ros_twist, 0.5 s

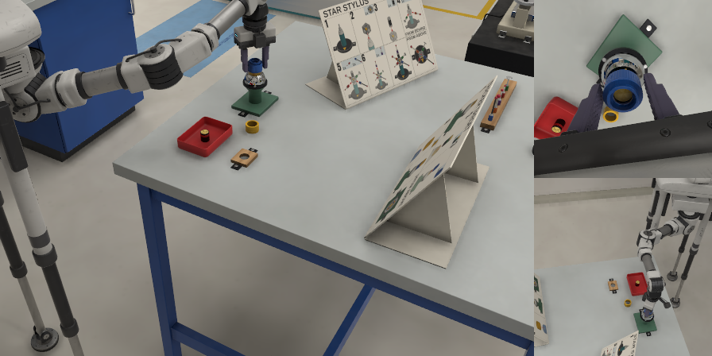R 838 -209 131, 0 1 -100, 93 -36 0, 51. Base. Camera -259 -1387 978, 55 56 -62, 72 -70 1

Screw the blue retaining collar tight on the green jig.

twist: {linear: {x: -0.001, y: 0.000, z: 0.000}, angular: {x: 0.00, y: -0.02, z: 2.04}}
gripper: {position: 0.051}
cmd_vel: {linear: {x: 0.000, y: 0.000}, angular: {z: 0.000}}
